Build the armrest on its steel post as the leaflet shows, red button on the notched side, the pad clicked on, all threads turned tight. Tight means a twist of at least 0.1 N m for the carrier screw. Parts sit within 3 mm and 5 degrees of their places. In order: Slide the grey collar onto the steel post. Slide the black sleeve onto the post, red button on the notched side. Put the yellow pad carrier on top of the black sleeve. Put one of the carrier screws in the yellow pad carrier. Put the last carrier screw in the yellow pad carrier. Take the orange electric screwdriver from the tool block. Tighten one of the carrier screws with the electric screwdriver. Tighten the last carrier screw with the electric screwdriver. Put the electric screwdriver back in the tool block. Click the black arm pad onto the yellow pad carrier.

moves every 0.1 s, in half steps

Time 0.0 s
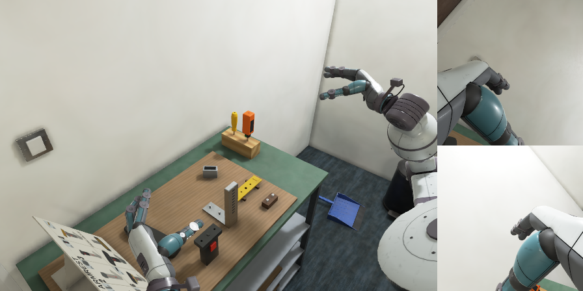C537 R587619480408515536534484593119t521486652i530630654m506630655e690708464 L467644371533511594587535466119t521513652i530370654m506370654e494753265

hold
R500498500 L500496500
R502490499e491496504 L502488499e499486492
R502478499e483490506 L502476499e498472486
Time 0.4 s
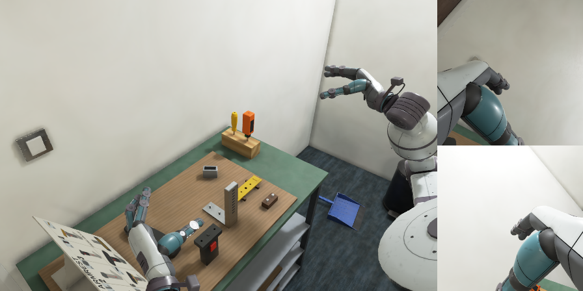C537 R587617480408515536534484593119t521486652i530630654m506630655e689708464 L468643371533511594587535466119t521513652i530370654m506370654e493752265

R502466499e483480506 L501466497e502462484
R501460497e486468504 L502460499e502454486
R502452499500500500500e487460506 L502452499e500448489
R500444500e486450508 L500444500e494442492
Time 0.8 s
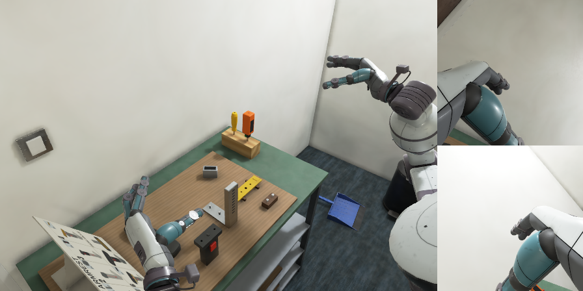C537 R588608480408515536534484593119t521486652i530630654m506630655e686701465 L468633371533511594587535466119t521513652i530370654m506370654e493742262

R500444500e489448509 L500444500501500502500e494442492
R499450498e492454506 L500450500e497448493
R500460500e494464501 L500460500e502458495
R500460500e494464501 L500460500e502456495
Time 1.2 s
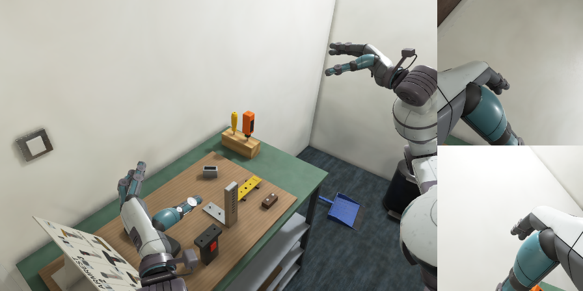C537 R588599479408515536534484593119t521486652i530630654m506630655e684691467 L468624371533511594587536466119t521513652i530370654m506370654e492731261

R500458500501500502500e494462501 L500458500e502454495
R500458500e494462501 L500458500e502454495
R502456499e495462502 L500456500e500454496
R502458499e493462503 L500458500e500454496
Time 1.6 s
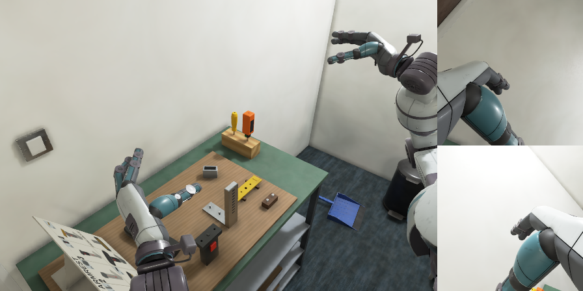C537 R588588479408514536534484593119t521486652i530630654m506630655e683683467 L468613371533511594587536466119t521513652i530370654m506370654e493721260

R500460500e494462501 L500460500e502456495
R500462500e494466501 L500462500e506458495
R500458500e494462501 L501456497e506454493
R502456499e492460501 L501456497e506452493
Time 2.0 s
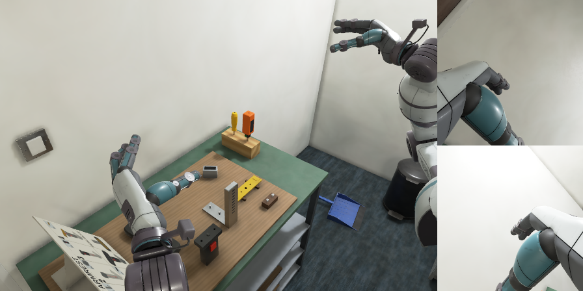C537 R588580480408514536534484593119t521486652i530630654m506630655e681675467 L468604371533511594587536466119t521513652i530370654m506370654e493712258

R502456499e492460501 L500456500e506452493
R499456498e491460500 L500456500e506450493
R500456500e491460500 L500454500e507450492
R500456500e488462499 L500454500e509448491
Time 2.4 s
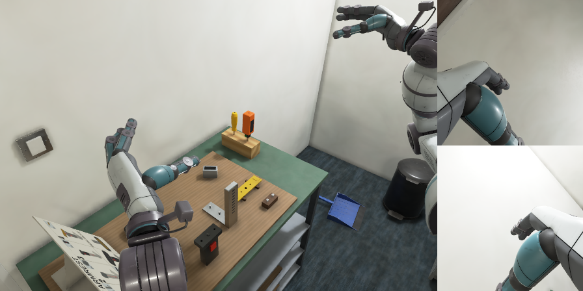C537 R588570479408514536534484593119t521486652i530630654m506630655e679666467 L468594371533511594587536466119t521513652i530370654m506370654e494701257

R500456500e486464498 L500458500e510448489
R500458500e484466498 L500460500e512450488
R497466499e480474496 L498468501e516456486
R495478502499500498500e476488491 L496480502e522462486
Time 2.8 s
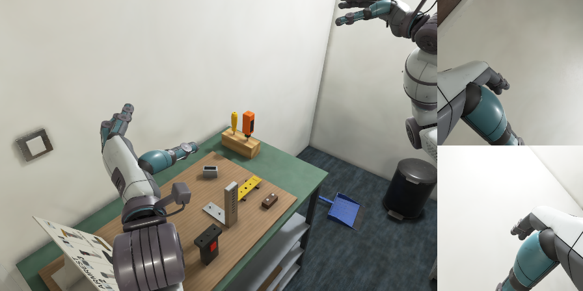C537 R588562479408514536534484593119t521486652i530630654m506630655e676660467 L468587371533511594587536466119t521513652i530370654m506370654e497690255

R493490503e474498492 L496492502499500498500e520474487
R495500502499500498500e477506497 L496502502e509490491
R496504502e487504501 L497508503
Re497498503
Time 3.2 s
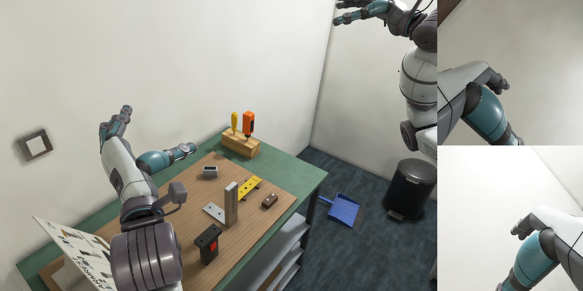C537 R587562480408516536534484593119t521486652i530630654m506630655e672661466 L467588371533511594587534465119t521513652i530370654m506370654e500688252

hold
hold
R490516502498498496500t500501501i500499501m500498500
R475542507495496489500t500505501i500495501m500495500
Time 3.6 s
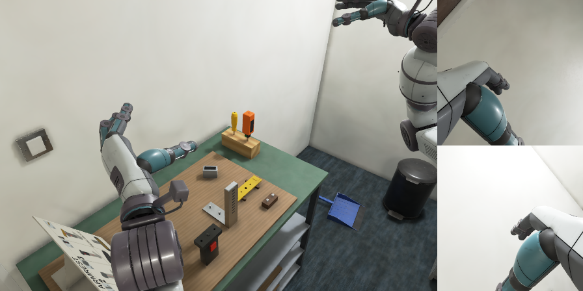C537 R586565480408518535533484593119t521487652i530629654m506629654e672661466 L468587371533511594587535466119t521513652i530370654m506370654e500688253

R457570512492494482500t500508501i500492501m500492500
R448588517489492476500t500511501i500491500m500490500
R443600519487490475500t500512501i500495499m500489500 L500498500
R441602520487490475500i500497498m500489500e511528484
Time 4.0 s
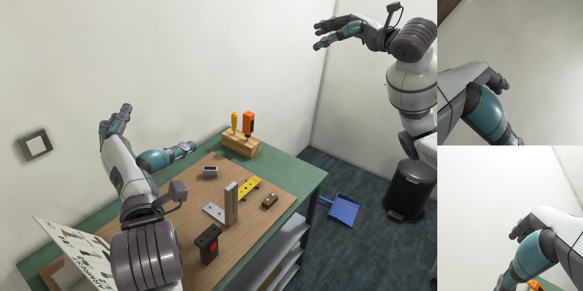C537 R574584484411535528525487596096t521501656i530616655m506617654e671668463 L467587371533511594587535466119t521513652i530370654m506370654e500688253

R440602518489490476500i500496499m500489500e512524484
R439604516490490478500t500501498i500493499m500489500e511524484
R439606516490492483500t500504499i500491500m500489500e506528484
R439604516493494484500t500508500i500490500m500489500
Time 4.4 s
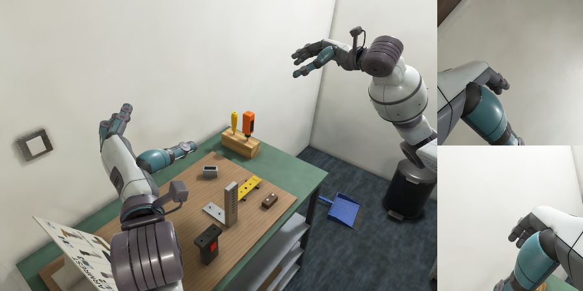C537 R561607487416550519517491598080t521505653i530608655m506603654e674673459 L467587371533511594587535466119t521513652i530370654m506370654e500688253

R440604518493496485500t500510500i500489500m500495500
R439606516495496489500t500511500i500495500m500496500
R439606516496496491500t500509500i500496500e495534480
R439606516497498493500t500502500i500497500m500497500e495532480
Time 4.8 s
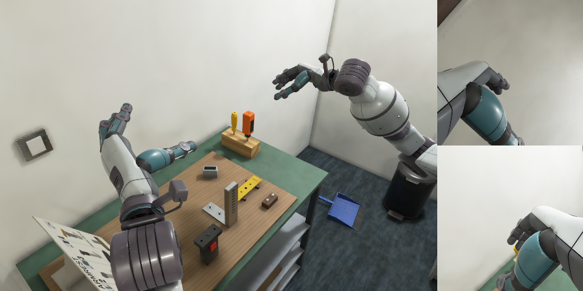C537 R549630491420558514513493599062t521517654i530600655m506598655e673680456 L467587371533511594587535466119t521513652i530370654m506370654e500688253

R439606516498498495500t501515499i500486499m500493499e490534478
R437606515498498496500t500501500i500498500m500501500e484538479
R437606515498498496500t500508499i500496500m500499500e479538479
R437606517498498495500t499495500i500506500m500504500e476536480
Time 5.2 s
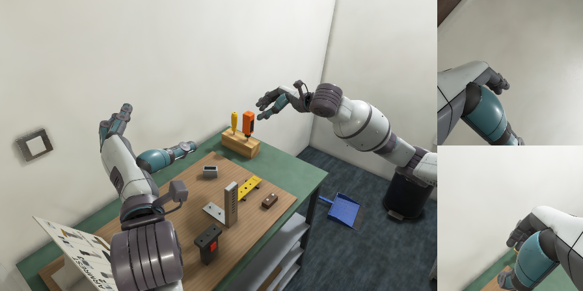C537 R535653494422561512511495599051t522523653i530594655m506596654e670687451 L467587371533511594587535466119t521513652i530370654m506370654e500688253

R439604516496498495500t500496500e471534480
R439606516498498495500m500502500e469536479
R439606516498498496500e464536479
R437604517498498496500e462534478
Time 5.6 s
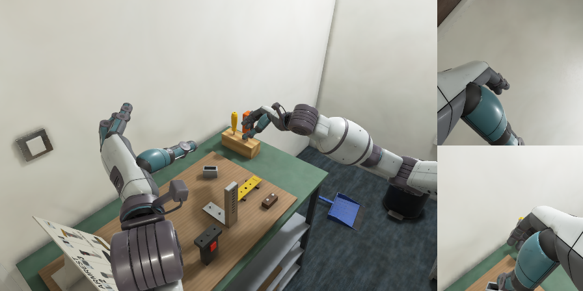C537 R522676498424565509509497600059t521519653i530598654m506598654e663694447 L467587371533511594587535466119t521513652i530370654m506370654e500688253

R437606515498498496500e457532478
R437604515498500496500e453530477
R437606517498500495500
R437604517498498495500
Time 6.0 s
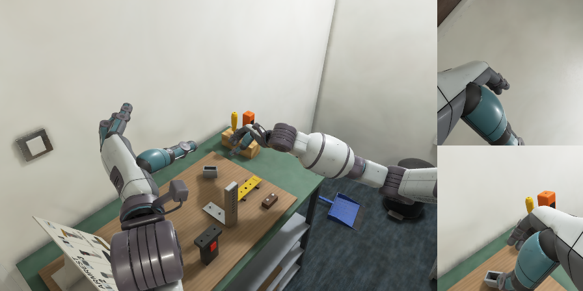C537 R509699501427568507508499600059t521518653i530598654m506598654e654701443 L467587371533511594587535466119t521513652i530370654m506370654e500688253

R439602516498498496500e446524478
R444598516498500496500e449520479
R454576514498500496500e456516485
R467554510e466512489
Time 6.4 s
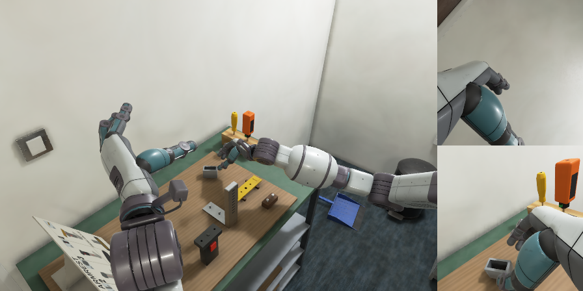C537 R498718504429571504506500600059t521518653i530598654m506598654e643705439 L467587371533511594587535466119t521513652i530370654m506370654e500688253

R483526506
hold
hold
hold
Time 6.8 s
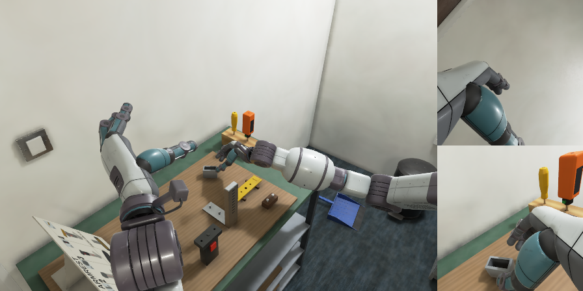C537 R497720504429570505507500600059t521518653i530598654m506598654e641706438 L468587371533511594587535466119t521513652i530370654m506370654e500688253

R487512506t500503500i500499500m500499500
R476524511t500506500i500496500m500495500
R469532509
R471534509t500505500i500495500m500495500
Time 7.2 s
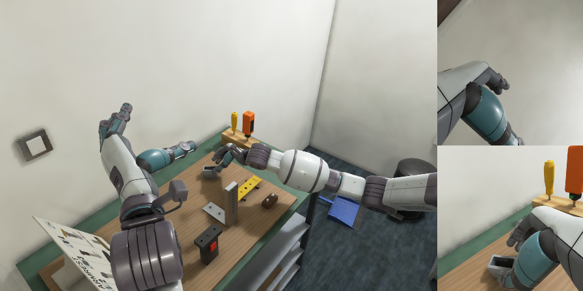C537 R492725506429571504507500600050t522523653i530594654m506594654e637707437 L467587371533511594587535466119t521513652i530370654m506370654e500688253

R476532506i500496500m500496500
R482526504i500499500m500499500
R486524502t500506499i500497500m500498500
R487524501502500499500t500499500i500501500m500501500
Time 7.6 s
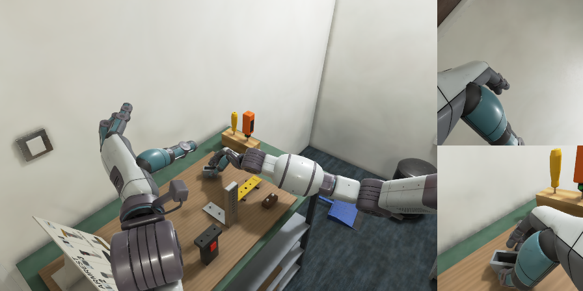C537 R488731507429570505507500600043t522528653i530591654m506591654e632708434 L467587371533511594587535466119t521513652i530370654m506370654e500688253

R491514500t500503500i500497500m500498500
R497506499t500498500i500499500m500499500
Rt500499500i500499500m500499500
Rt500501500m500499500
Rt500505500i500496500m500496500
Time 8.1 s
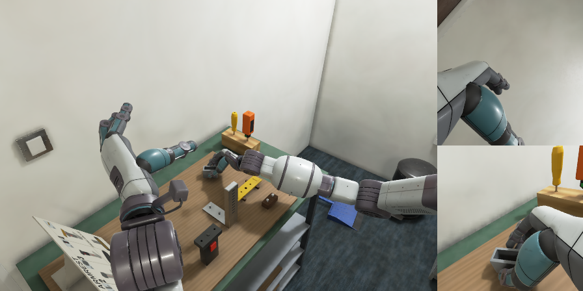C537 R488733507429571505507499600043t522527653i529590654m506590654e631708434 L467587371533511594587535466119t521513652i530370654m506370654e500688253

Rt500508500i500493500m500492500
Rt500510500i500490500m500490500
Rt500499500i500501500m500501500
Rt500502499i500501500m500503500
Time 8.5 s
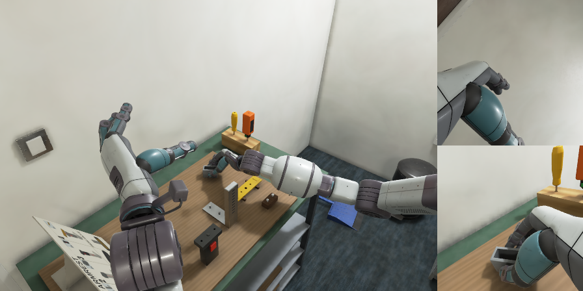C537 R488733507429571505507499600032t522532653i530584655m506584655e631708434 L467587371533511594587535466119t521513652i530370654m506370654e500688253

Rt500507498i500499499m500502499
Rt501512498i500492499m500495499
hold
hold
Rt501510498i500493498
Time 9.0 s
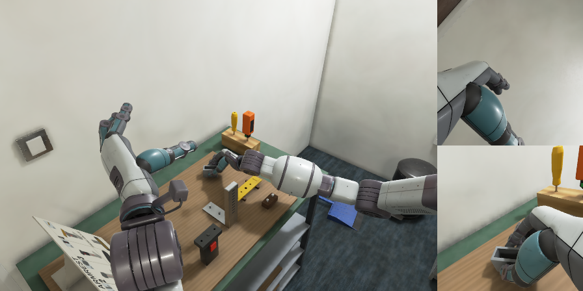C537 R488733507429571505507499600029t522535653i530583655m506584654e631708434 L467587371533511594587535466119t521513652i530370654m506370654e500688253

Rm500496499
hold
hold
R501476497e505490511
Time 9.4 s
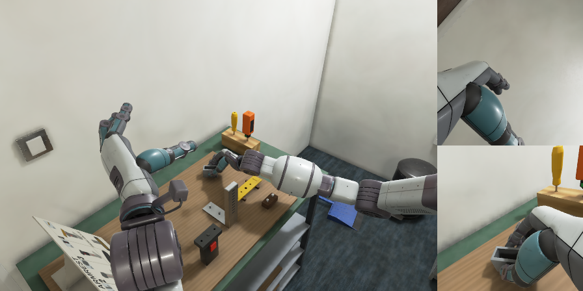C537 R488732507429571505507499600028t522534653i530583654m506584654e631708434 L467587371533511594587535466119t521513652i530370654m506370654e500688253

R501452493500498500500
R507428473500488500500
R517424449500478500500
R521418434500470500500e559470539
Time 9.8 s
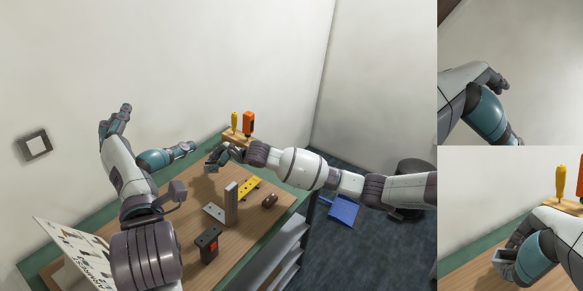C537 R490717499429571498496499600028t522534653i530583654m506584654e636705438 L467587371533511594587535466119t521513652i530370654m506370654e500688253

R523420424500466500500e562460545
R521420420498464501500
R523422420497464499500
R525426419499464498500
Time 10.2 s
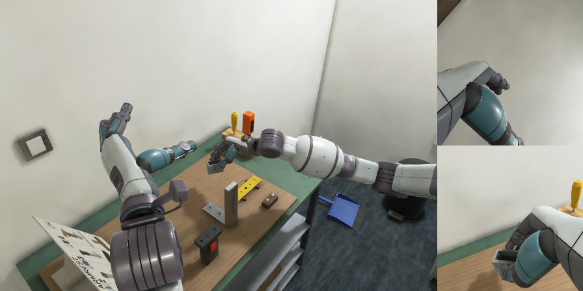C537 R494701482432571482472498596028t522534653i530583654m506584654e647697446 L467587371533511594587535466119t521513652i530370654m506370654e500688253

R524428417500464500500
R525430414498462501500e543448538
R528434411498462501500e539446537
R531440407497464499500e536450532
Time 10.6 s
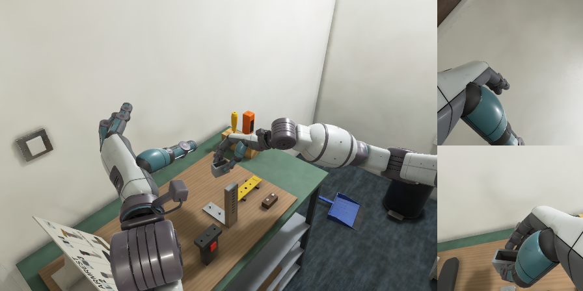C537 R500687462439571465449498586028t522534653i530583654m506584654e656687453 L467587371533511594587535466119t521513652i530370654m506370654e500687253

R532448405497464499500
R530450410498464501500
R527462418498468501500
R520484441498476501500
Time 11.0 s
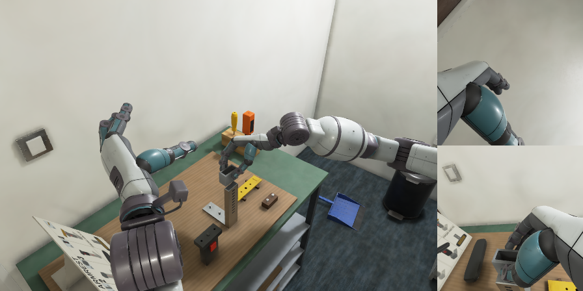C537 R506679445447571454432498574028t522534653i530583654m506584654e662680458 L467587371533511594587535466119t521513652i530370654m506370654e500688253

R512506464499486498500
R506512484499492498500
hold
hold
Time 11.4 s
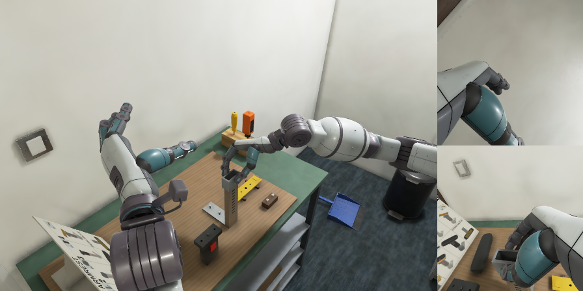C537 R508680440451572450427499569028t522534653i530583654m506584654e663679458 L467587371533511594587535466119t521513652i530370654m506370654e500687253

R500500500498500501500
hold
hold
R499492498503500501500
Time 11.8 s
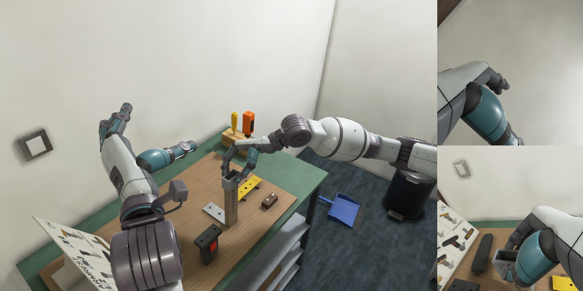C537 R508680440451571450427499569028t522534653i530583654m506584654e663679458 L467587371533511594587535466119t521513652i530370654m506370654e500687253

R500484496505502502500
hold
hold
hold
hold
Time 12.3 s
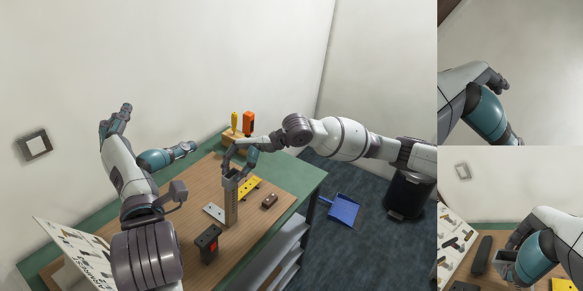C537 R508678439450572452428497569028t522534653i530583654m506584654e663679458 L467587371533511594587535466119t521513652i530370654m506370654e500688253

R498510501
R498522501
R500528500
R500530500
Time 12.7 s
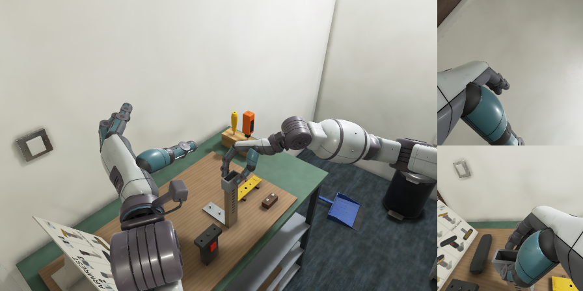C537 R507682440450572451428497569028t522534653i530583654m506584654e664680457 L467587371533511594587535466119t521513652i530370654m506370654e500688253

R500538500
R500552500
R500570500
R500584500
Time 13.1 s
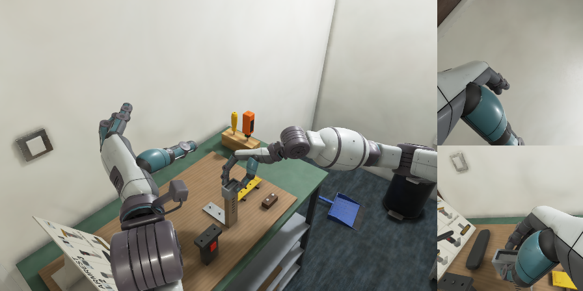C537 R507692440450572451428497569028t522534653i530583654m506583654e666684454 L467587371533511594587535466119t521513652i530370654m506370654e500687253

R500594500
R500594500e512526477
R500592500
R500592500
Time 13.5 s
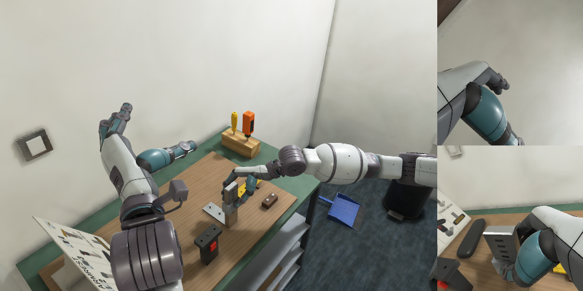C537 R507712440450572451428497569028t522534653i530583654m506583654e668690449 L467587371533511594587535466119t521513652i530370654m506370654e500687253

R500584500
R500572500
R500550500t501512497i500494499
R500532500
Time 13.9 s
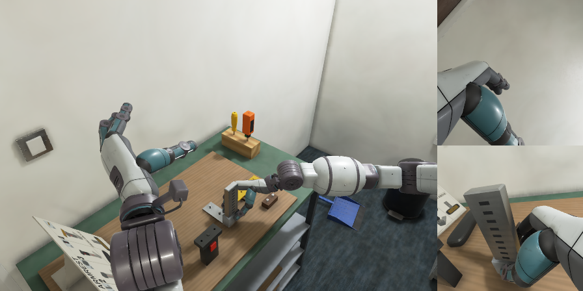C537 R507727440450572451428497569028t522534653i530583654m506583654e669695445 L467587371533511594587535466119t521513652i530370654m506370654e500687253

R500514500
hold
hold
Rt501508498i500495499m500497499
Rt500503500i500498500m500499500
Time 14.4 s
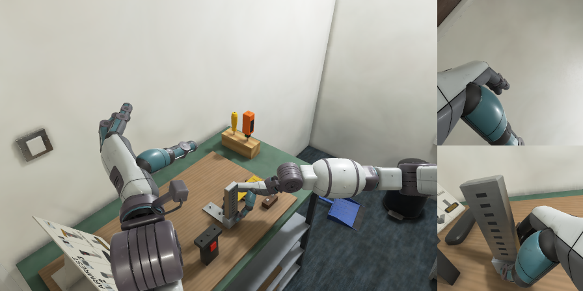C537 R507729440450572452428496569028t522535653i530583654m506584654e669696444 L467587371533511594587535466119t521513652i530370654m506370654e500687253

Rt500499500i500501500m500501500
hold
Ri500501500m500501500
Rt500499500i500501500m500501500
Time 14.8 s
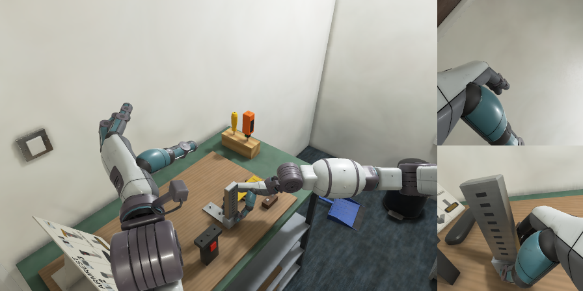C537 R507729440450572452428497569032t522533653i530585655m506585655e669696444 L467587371533511594587535466119t521513652i530370654m506370654e500687253

Rt500497500i500503500m500503500
Rt500492500i500507500m500506500
Ri500505500
hold
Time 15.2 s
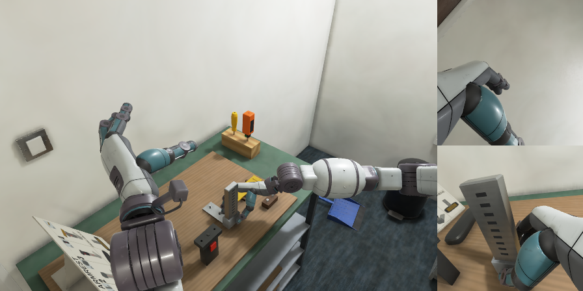C537 R507729440450572452428497569044t522526653i530590655m506590655e669696444 L467587371533511594587535466119t521513652i530370654m506370654e500687253

Rt500499500
hold
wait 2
R509478509t500497500i500503500m500503500
R520454520t500499500i500502500m500501500
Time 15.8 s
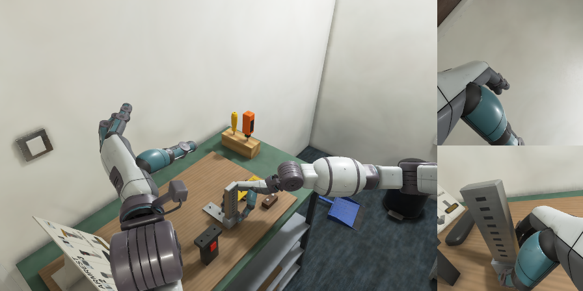C537 R508726441450572452428497569047t522524653i530592655m506592655e669695445 L467587371533511594587535466119t521513652i530370654m506370654e500688253

R525430526t500495500i500505500m500504500
R523416522t500493500i500507500m500506500
R505400506t500491500i500508500m500508500
R485388487e477466532
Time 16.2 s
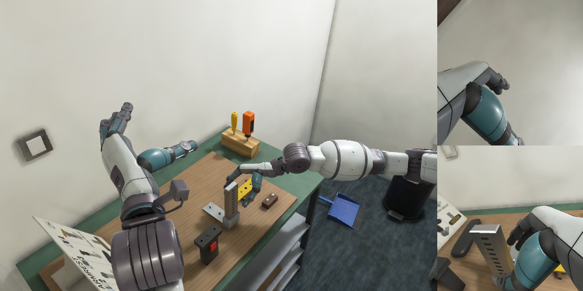C537 R511707444450572452428496569062t522517653i530600655m506599655e673686451 L468587371533511594587535466119t521513652i530370654m506370654e500687253

R473386473499498498500
R467388466t500499500
R460402450498498501500
R455426433496500502500
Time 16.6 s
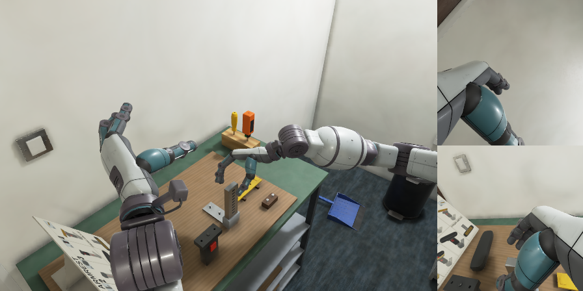C537 R504685435450571451428497569066t521515653i530601655m506601655e662683456 L467587371533511594587535466119t521513652i530370654m506370654e500688253

R451474415
R450520404497500499500
R456554406497498499500
R465566417498498501500
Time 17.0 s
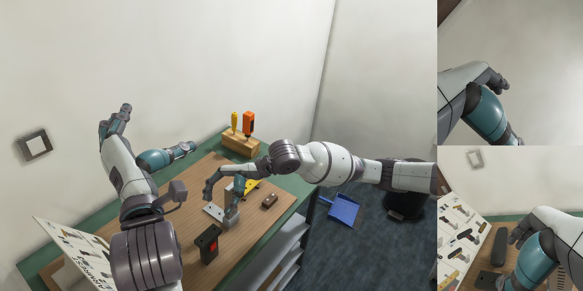C537 R494690416451571449427499569066t521515653i530601655m506601655e647694449 L467587371533511594587535466119t521513652i530370654m506370654e500688253

R476560436e479546459
R485542456498500501500e487530471
R491520480e493514485
R497510493
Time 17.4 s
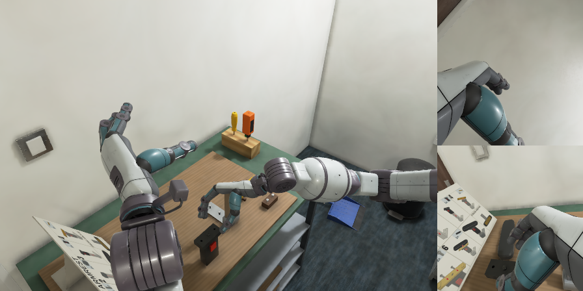C537 R491698408451570448427499569066t521515653i530601655m506601655e643702442 L467587371533511594587535466119t521513652i530370654m506370654e500687253

hold
hold
R501526502
R500554500
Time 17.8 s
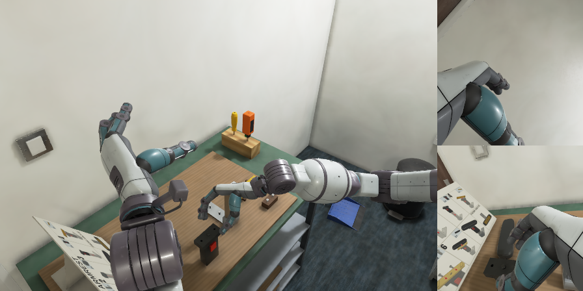C537 R491699408451570448427499569066t521515653i530601655m506601655e644702442 L467587371533511594587535466119t521513652i530370654m506370654e500687253

R500578500
R499584503499500503500
R499584498e522520477
R498574495t500502500i500498500m500498500
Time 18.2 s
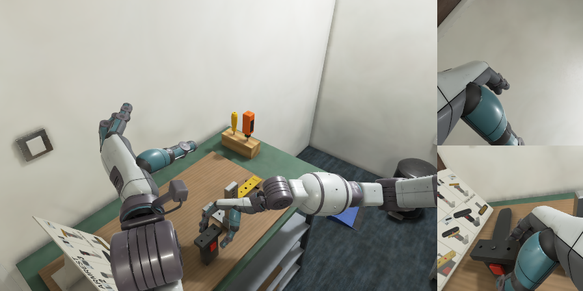C537 R491718408450569448427499568066t521515653i530601655m506601655e649707437 L467587371533511594587535466119t521513652i530370654m506370654e500688253

R493556494t500506500i500495500m500495500
R492546493m500495500
R491538491i500495500m500495500
R491532489t500504500i500495500m500495500
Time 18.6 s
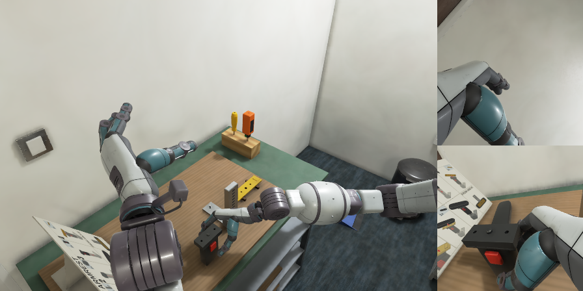C537 R489728406450569448427499568054t522520653i530595655m506595655e649710433 L467587371533511594587535466119t521513652i530370654m506370654e500687253

R494520492t500504500
Rt500499500i500499500m500499500
Rt500503499i500497499m500498499
Rt500501500i500498500m500498500
Rt500505500i500495500m500495500
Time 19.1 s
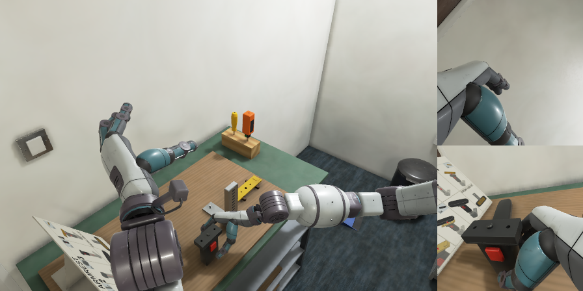C537 R488730406450569448427499569047t522523653i530591654m506591654e648711431 L467587371533511594587535466119t521513652i530370654m506370654e500687253

Rt500507500i500493500m500492500
Rt500509500i500490500m500490500
Rt500511500i500489500m500489500
Rt500510500i500496500m500495500
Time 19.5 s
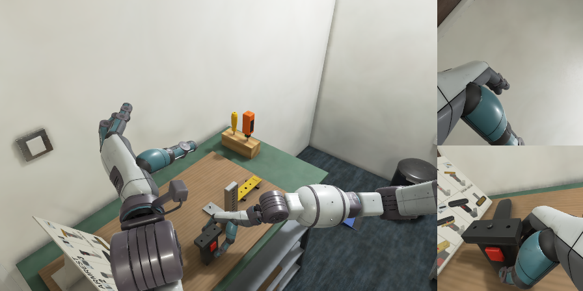C537 R488730406450569448427499569031t522531653i530583655m506582655e648711431 L467587371533511594587535466119t521513652i530370654m506370654e500688253

Rt500501500i500499500m500499500
Rt500503499i500497499m500499499
Rt500508497i500493498m500496498
Rt501513496i500490497m500495498
